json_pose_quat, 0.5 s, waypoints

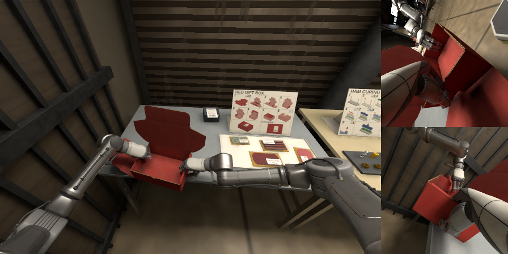R 543 64 31, 7 34 -94, 18 92 35, 6, tips 17 42 131, 24 65 134, 6 64 134, -11 65 131. L 628 304 51, 49 -5 -87, 10 100 0, 0, tips 18 -43 123, 20 -57 123, 7 -50 66, -11 -47 60. Base. Head 5 41. Camera 134 7 729, 75 6 -66, 8 -100 0
{"right": {"position": [0.543, 0.064, 0.031], "rotation": [0.020, 0.096, 0.979, 0.178], "gripper": 0.006, "thumb": [0.017, 0.042, 0.131], "index": [0.024, 0.065, 0.134], "middle": [0.006, 0.064, 0.134], "ring": [-0.011, 0.065, 0.131]}, "left": {"position": [0.628, 0.304, 0.051], "rotation": [0.256, 0.048, 0.965, -0.011], "gripper": 0.000, "thumb": [0.018, -0.043, 0.123], "index": [0.020, -0.057, 0.123], "middle": [0.007, -0.050, 0.066], "ring": [-0.011, -0.047, 0.060]}, "base": [0.000, 0.000, 0.000], "head": [0.082, 0.721]}

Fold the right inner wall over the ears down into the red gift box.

{"right": {"position": [0.543, 0.063, 0.009], "rotation": [0.020, 0.096, 0.977, 0.190], "gripper": 0.000, "thumb": [0.017, 0.046, 0.131], "index": [0.024, 0.059, 0.133], "ring": [-0.011, 0.063, 0.131]}, "left": {"position": [0.630, 0.305, 0.048], "rotation": [0.254, 0.048, 0.966, -0.013], "gripper": 0.001, "thumb": [0.020, -0.056, 0.117], "index": [0.021, -0.047, 0.118], "middle": [0.007, -0.048, 0.068], "ring": [-0.011, -0.046, 0.060]}}
